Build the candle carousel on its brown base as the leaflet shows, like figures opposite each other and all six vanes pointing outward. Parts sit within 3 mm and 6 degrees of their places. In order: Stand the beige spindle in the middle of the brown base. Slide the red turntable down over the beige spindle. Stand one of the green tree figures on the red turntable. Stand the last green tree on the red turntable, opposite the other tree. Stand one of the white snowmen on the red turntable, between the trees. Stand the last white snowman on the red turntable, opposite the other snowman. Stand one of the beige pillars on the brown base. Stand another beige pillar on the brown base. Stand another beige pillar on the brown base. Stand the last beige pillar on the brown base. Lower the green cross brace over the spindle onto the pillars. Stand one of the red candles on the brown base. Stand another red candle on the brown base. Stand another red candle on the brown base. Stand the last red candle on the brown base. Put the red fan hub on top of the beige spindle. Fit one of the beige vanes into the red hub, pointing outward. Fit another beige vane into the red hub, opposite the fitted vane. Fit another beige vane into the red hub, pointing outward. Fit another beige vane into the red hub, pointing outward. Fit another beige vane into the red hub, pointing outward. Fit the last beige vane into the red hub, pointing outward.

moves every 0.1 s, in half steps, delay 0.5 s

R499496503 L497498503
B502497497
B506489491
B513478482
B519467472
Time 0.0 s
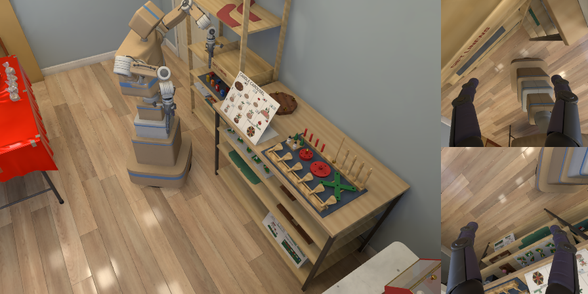C546 R433799588500600500511500599126t500426646i500574647e380717601 L487802759500600500489500401126t500575646i500426647e448722798

B524458464
B528451458
B531444453
R496498500 B532441450
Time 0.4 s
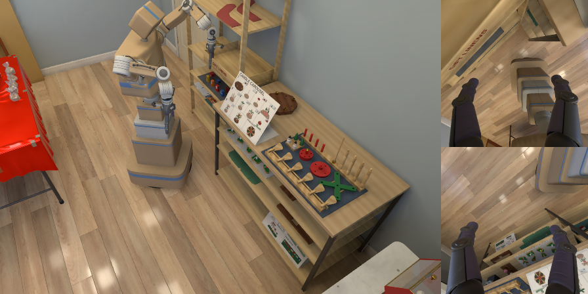C546 R432798585500600500512500599126t500426646i500574647e380717599 L488802755500600500488500401126t500575646i500426647e450722796

B532441450
B532442451
B530447456
R498494508 B527453460
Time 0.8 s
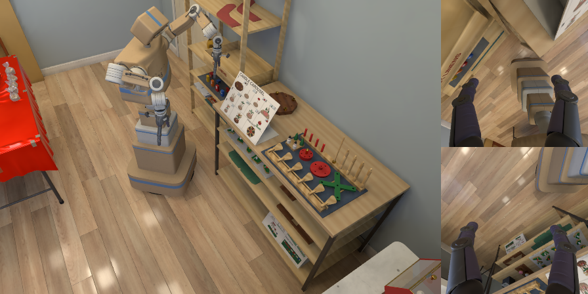C546 R425799561500600500523500597126t500426646i500574647e375717582 L499802723500600500477500403126t500575646i500426647e463722771

B522462468
L499498506 B515473477
B509484487
B504494494
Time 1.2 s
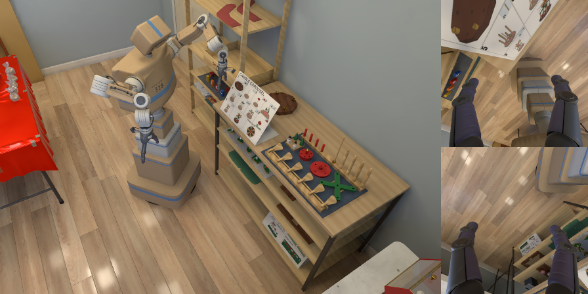C546 R411799530500600501536499593126t500426646i500574647e364717559 L507802681500600500464500407126t500575646i500426647e478721734

B504499497
B507499495
B512498492
B516497489
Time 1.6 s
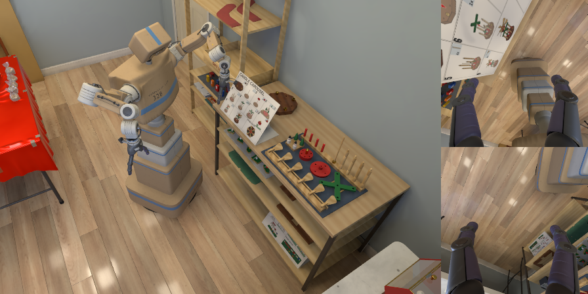C546 R401799512500600501544499590126t500426646i500574647e355717544 L509802655500600501456500410126t500575646i500426647e486721707

B521497486
B525496483
B529495480
B532494478
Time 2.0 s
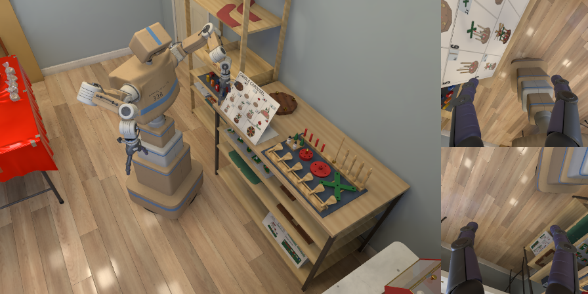C546 R401798511500600500545500589126t500426646i500574647e355717542 L511802652500600500455500411126t500575646i500426647e488722703

B537493475
B539493473
B542492471
B544492470
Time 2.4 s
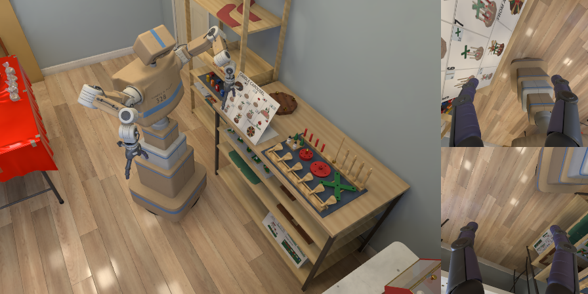C546 R402799505500600501549500587126t500426646i500574647e358717538 L518802641500600500451500413126t500575646i500426647e496722693

B546491468
B548491466
B550490465
B550490466
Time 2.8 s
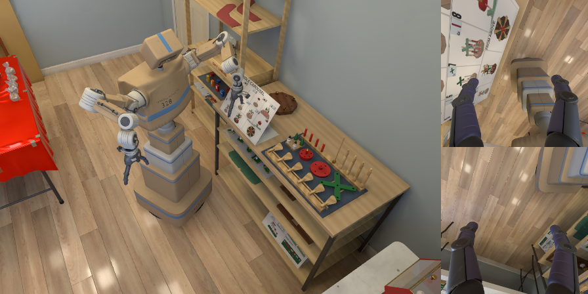C546 R403799495500600501555500584126t500426646i500574647e361717532 L528802622500600500445500416126t500575646i500426647e510722677

B551490465
B551490465
B550490465
B550490465
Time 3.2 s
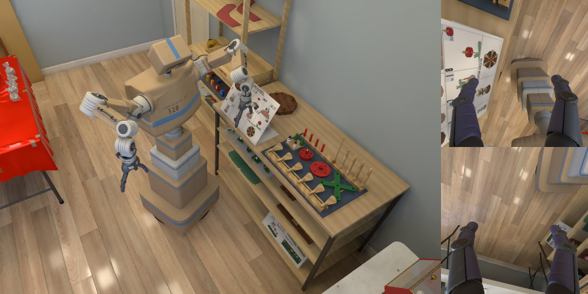C546 R403799483500600501562500578126t500426646i500574647e364717524 L539802598500600500438500422126t500575646i500426647e526722655

B549491466
B548491467
B546491469
B543491470
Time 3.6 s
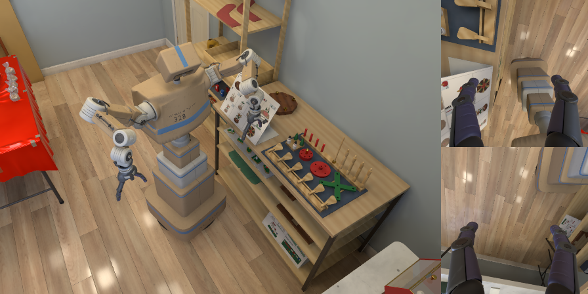C546 R401799470500600500570500571126t500426646i500574647e367717514 L549802570500600500430500429126t500575646i500426647e542722629

B541492471
B538493473
B534494476
B531494479
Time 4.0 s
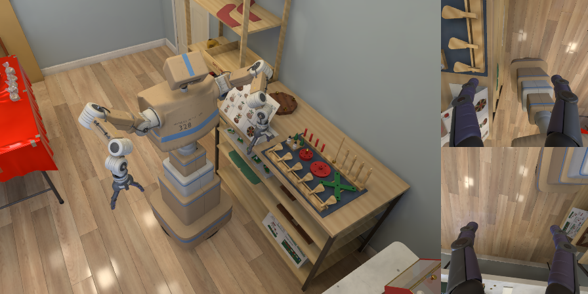C546 R399799457500600501577500564126t500426646i500574647e369717505 L556802543500600500423500436126t500575646i500426647e554722602

B528495481
B524496484
B520496486
B515497489
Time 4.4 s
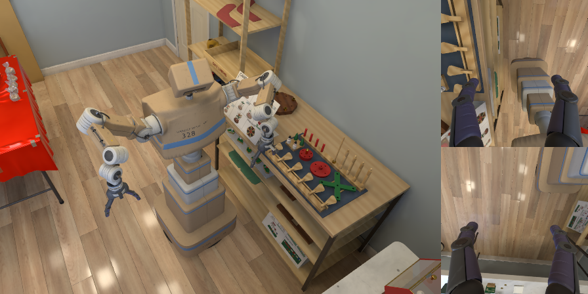C546 R396799447500600501581499558126t500426646i500574647e370717497 L559802520500600500419500442126t500575646i500426647e562721578

B511498492
B506499496
hold
hold
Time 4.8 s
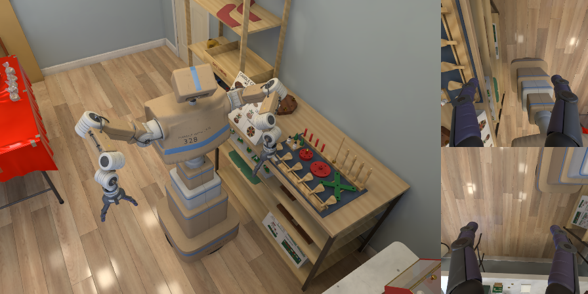C546 R394799441500600501584500554126t500426646i500574647e370717491 L561802505500600500416500446126t500575646i500426647e567721562

hold
R501492503 L501492503
R501480503e504484495 L501480503e498488493
R501464503e502468494 L501464503e500474494
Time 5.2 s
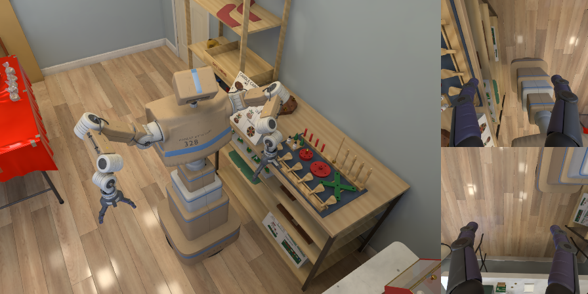C546 R393799439500600501585500552126t500426646i500574647e370717489 L561802500500600500415500448126t500575646i500426647e569721555

R501448503e501456496 L499450504e500462494
R501442504e507452498 L501444504e495458496
R501446504e507454498 L501448503e495460496
R501450503e505456498 L501452503e496462494
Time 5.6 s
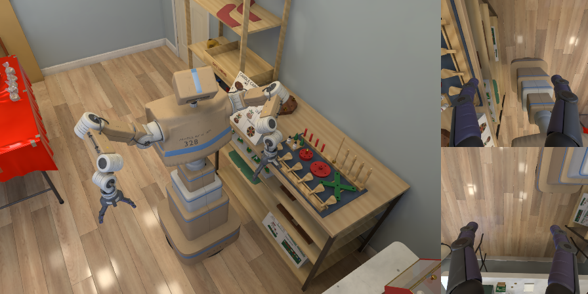C546 R393798439500600501585500552126t500426646i500574647e370717489 L561801500500600500415500448126t500575646i500426647e568721555

R501456503e504458495 L499458502e498464495
R499452502e503456497 L499454504e496460494
R499454504e504458495 L501456504e498462495
R501454504e504458495 L501456504e499464496
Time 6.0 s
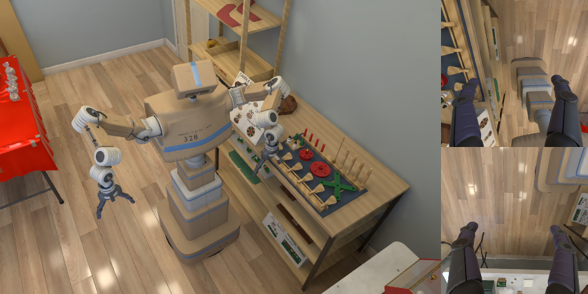C546 R393788439500600500585500552126t500426646i500574647e370709489 L561791500500600500415500448126t500575646i500426647e568714555

R501456504e504458495 L501456504e498464495
R501456503e504458495 L501456504e498464495
R501460503e502460494 L501462503e500466494
R501470503e499468491 L501472503e505474491
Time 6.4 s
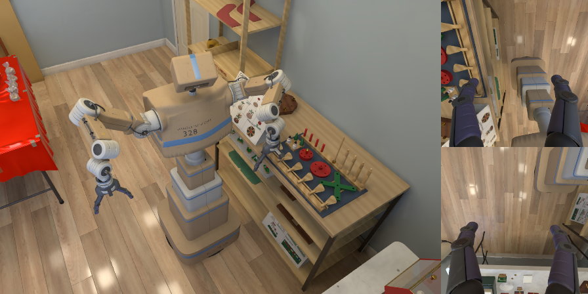C546 R393779439500600500585500552126t500426646i500574647e371700489 L560782500500600500415500448126t500575646i500426647e568706554

Le503490492
R501494504
hold
hold
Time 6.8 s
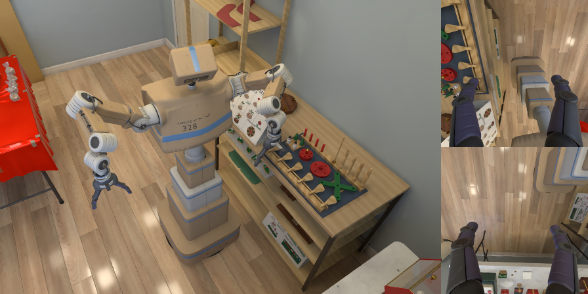C546 R393771439500600500585500552126t500426646i500574647e371691489 L561773500500600500415500448126t500575646i500426647e568698554

hold
E502500
E515502
E541505
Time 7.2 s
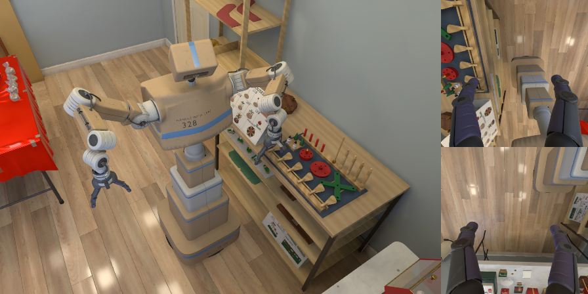C546 R393768439500600501585500552126t500426646i500574647e370687489 L561771500500600500415500448126t500575646i500426647e569695553

E575509
E608513
E635516
E650518
E655518
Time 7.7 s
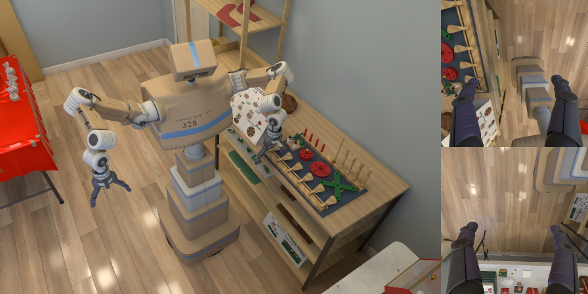C546 R393768439500600500585500552126t500426646i500574647e370687489 L561771500500600500415500448126t500575646i500426647e569695554

E646517
E626515
E596511
E560507
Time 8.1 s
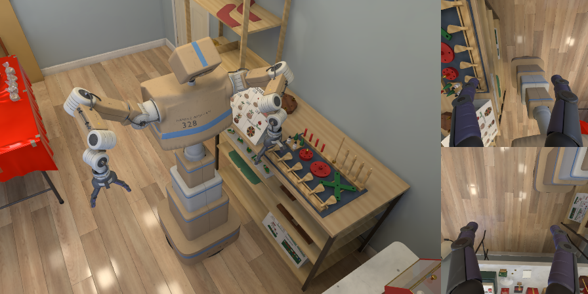C546 R393768439500600500585500552126t500426646i500574647e370687489 L561771500500600500415500448126t500575646i500426647e569695554

hold
hold
hold
hold
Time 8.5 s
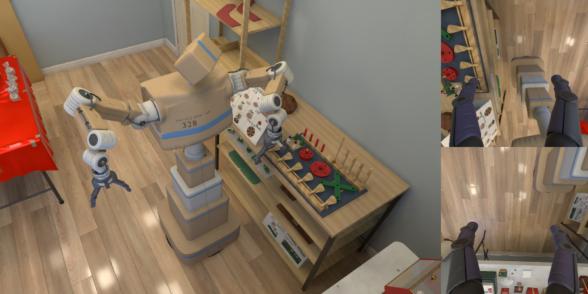C546 R393768439500600500585500552126t500426646i500574647e370687489 L561771500500600500415500448126t500575646i500426647e569695554

hold
hold
hold
L504498504498496502500
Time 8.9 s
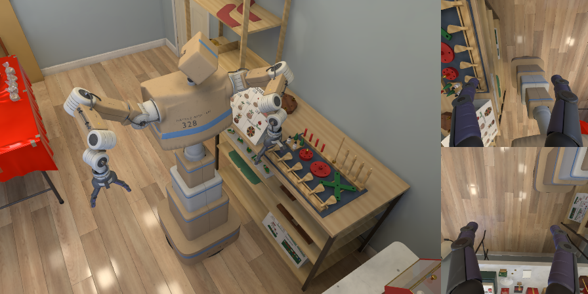C546 R393768439500600500585500552126t500426646i500574647e370687489 L561771500500600500415500448126t500575646i500426647e569695554

L510500502496488504500
L522502500492474508500
L536506496488456512500
L552508496486440518500
L570512497484424522500
L588516503482408526500
L606520513482394528500e579566571
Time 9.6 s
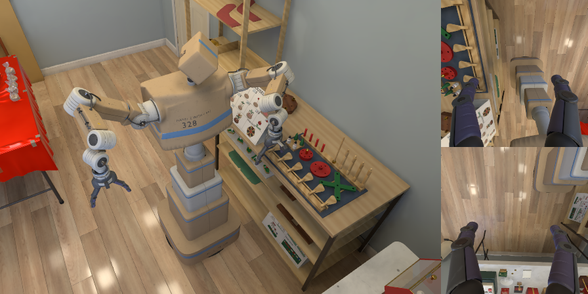C546 R393768439500600500585500552126t500426646i500574647e370687489 L561771500499600499417499445126t500575646i500426647e570695554

L626522527482382532500e577576585
L642526545484374534500
L659532569484364536500
L667534595486360536500
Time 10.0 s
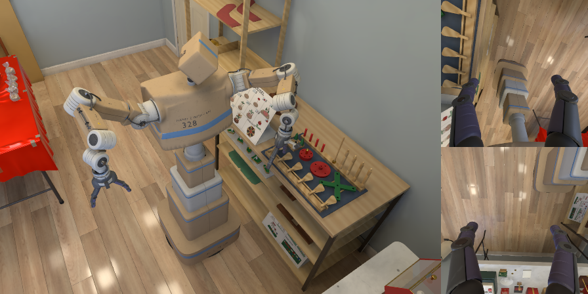C546 R393768439500600501585499552126t500426646i500574647e370687489 L571773498490599488446484418126t500575646i500426647e581701561

L667534619486360536500
L661532639486364532500
L645526653486372526500
L629520663486380522500
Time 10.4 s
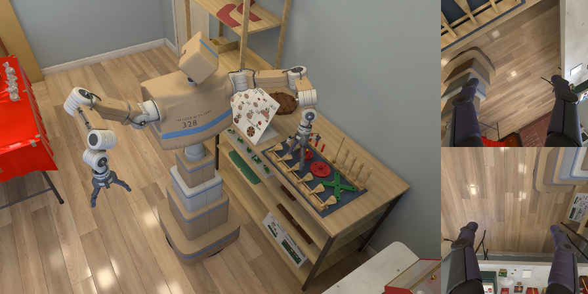C546 R393768439500600501585499552126t500426646i500574647e370687489 L596778502487593466526470408126t500575646i500426647e596715578

L607512663486392518500
L583506649488408512500
L563502626490426506500
L541498594492446504500
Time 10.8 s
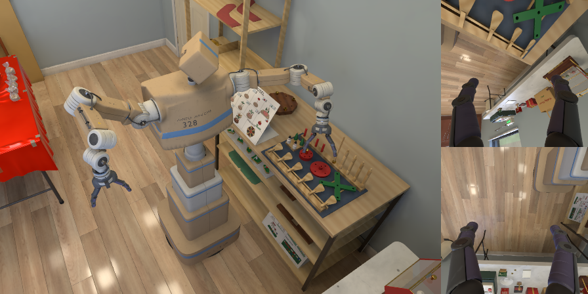C546 R393768439500600500585500552126t500426646i500574647e370687489 L630785524505588453595481476126t500575646i500426647e602727604

L522496558496466502500
L508496526
hold
L498496500500500498500
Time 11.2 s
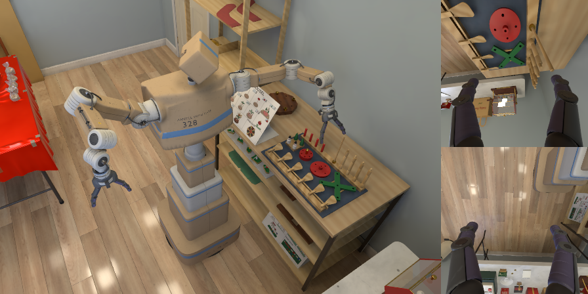C546 R393768439500600500585500552126t500426646i500574647e370687489 L654789556529586457586496551126t500575646i500426647e598732625

hold
Lt500497500i500504500
L498506498t500488500i500512500
L502520496t500488500i500512500
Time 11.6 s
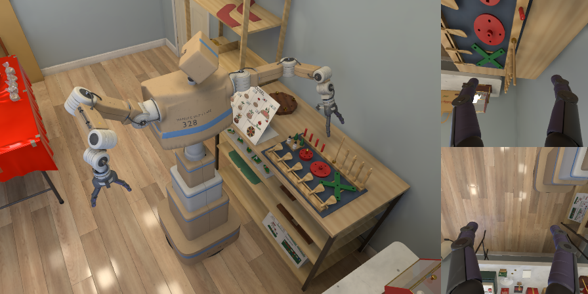C546 R393768439500600500585500552126t500426646i500574647e370687488 L661789570538585463569500572126t500575646i500426647e595733631

L506544490t500490500i500511500
L512566486t500493500i500511500
L514584482t500494500i500511500
L516596480t500495500i500511500
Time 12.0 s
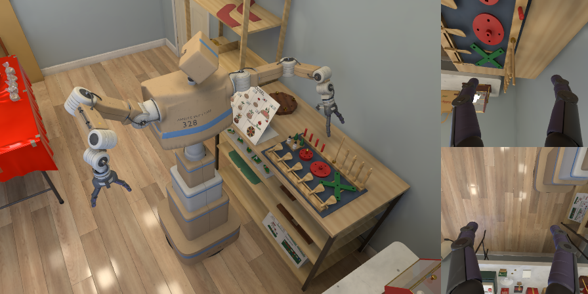C546 R393768439500600500585500552126t500426646i500574647e370687488 L661789570538585463569500572126t500574646i500427647e595733632

L514590484t500494500i500511500
L512574486t500493500i500511500
L508546492t500492500i500511500
L502526496t500492500i500512500
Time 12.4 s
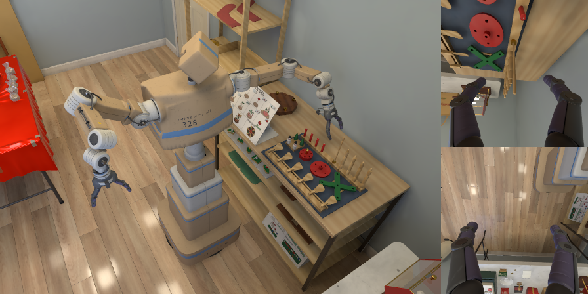C546 R393768439500600500585500552126t500426646i500574647e370687488 L663798568538585464569500572101t500560646i500442647e596734630

L500510498t500492500i500512500
L498502498t500492500i500511500
L498500500t500492500i500505500
Lt500489500i500504500
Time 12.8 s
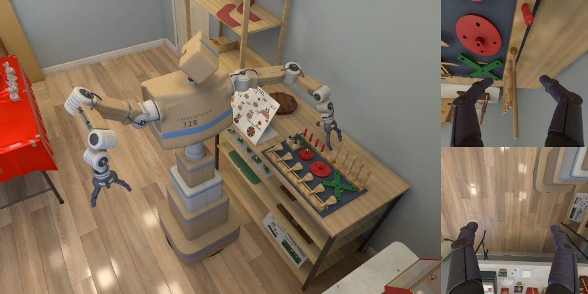C546 R393768439500600500585500552126t500426646i500574647e370687488 L666816564538585464569500572080t500552646i500455647e599738623

Lt500488500
Lt500495499i500510498
Lt500497500i500501500
Lt500498500i500499500
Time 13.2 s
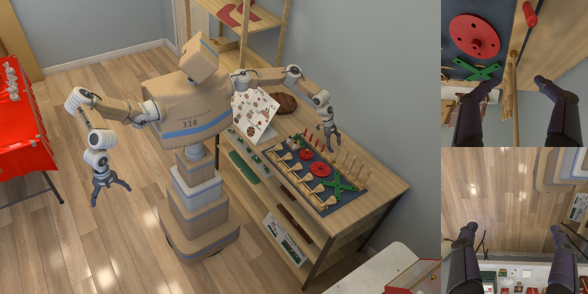C546 R393768439500600500585500552126t500426646i500574647e370687489 L667820563538585463569500572057t500542646i500469647e599739621

hold
hold
hold
hold
